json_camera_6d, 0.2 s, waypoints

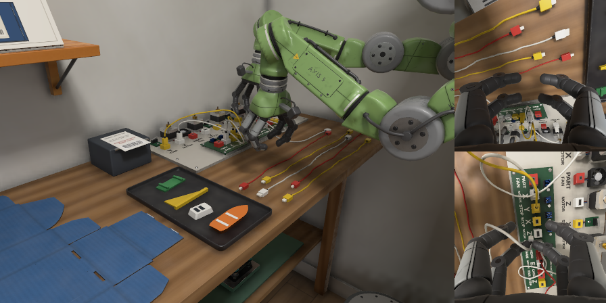R 66 -115 1046, -22 93 29, -70 -35 62, 48, tips 18 -31 147, 18 33 147, -18 10 143, -18 -7 143. L 97 -16 841, -2 83 55, -88 25 -41, 26, tips 18 21 131, 18 -21 131, -18 -21 131, -18 21 130. Base. Camera 416, 1 -91 -41
{"right": {"position": [0.066, -0.115, 1.046], "rotation": [-0.684, 0.064, -0.726, -0.696, -0.354, 0.624], "gripper": 0.048, "thumb": [0.018, -0.031, 0.147], "index": [0.018, 0.033, 0.147], "middle": [-0.018, 0.010, 0.143], "ring": [-0.018, -0.007, 0.143]}, "left": {"position": [0.097, -0.016, 0.841], "rotation": [0.483, 0.493, -0.723, -0.875, 0.251, -0.414], "gripper": 0.026, "thumb": [0.018, 0.021, 0.131], "index": [0.018, -0.021, 0.131], "middle": [-0.018, -0.021, 0.131], "ring": [-0.018, 0.021, 0.130]}, "base": [0.000, 0.000, 0.000]}

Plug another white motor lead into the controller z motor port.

{"right": {"position": [0.067, -0.112, 1.047], "rotation": [-0.681, 0.064, -0.729, -0.698, -0.356, 0.621], "gripper": 0.048, "thumb": [0.018, -0.031, 0.147], "index": [0.018, 0.033, 0.147], "middle": [-0.018, -0.008, 0.134], "ring": [-0.018, 0.011, 0.133]}, "left": {"position": [0.098, -0.016, 0.841], "rotation": [0.485, 0.492, -0.723, -0.874, 0.252, -0.415], "gripper": 0.028, "thumb": [0.018, 0.022, 0.131], "index": [0.018, -0.021, 0.131], "middle": [-0.018, -0.021, 0.131], "ring": [-0.018, 0.021, 0.130]}, "base": [0.000, 0.000, 0.000]}
